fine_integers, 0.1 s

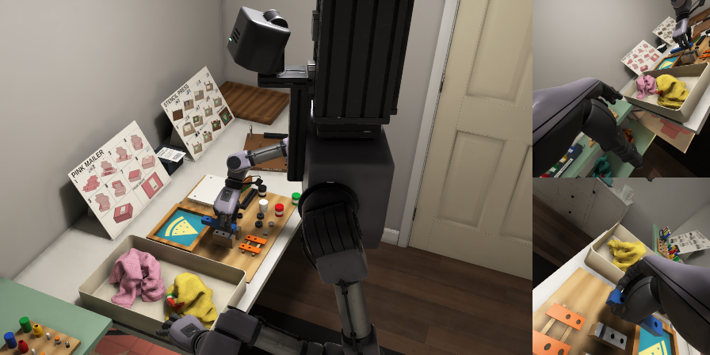R 297 -437 145, 0 0 -100, 40 92 0, 19, tips 15 30 124, 22 64 125, 5 63 125, -12 42 56, -28 39 51. L 360 170 287, 22 -27 -94, -60 72 -35, 96, tips 15 12 123, 26 -105 124, 5 -106 125, -16 -106 122, -40 -102 103. Base. Camera 165 1070 1450, 1 -81 -59, -100 -1 1
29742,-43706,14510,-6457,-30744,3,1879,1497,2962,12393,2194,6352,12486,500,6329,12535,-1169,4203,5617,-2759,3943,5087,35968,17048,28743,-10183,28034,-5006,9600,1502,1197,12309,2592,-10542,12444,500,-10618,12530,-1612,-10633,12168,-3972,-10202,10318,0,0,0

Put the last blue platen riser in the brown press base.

29749,-43712,14514,-6456,-30754,1,382,1897,6269,10924,2093,4753,11919,500,4539,11707,-1145,4123,5661,-2736,3951,5080,35977,17075,28730,-10184,28034,-5003,9600,1502,1195,12310,2592,-10540,12445,500,-10617,12531,-1611,-10633,12168,-3972,-10201,10319,-149,-564,1
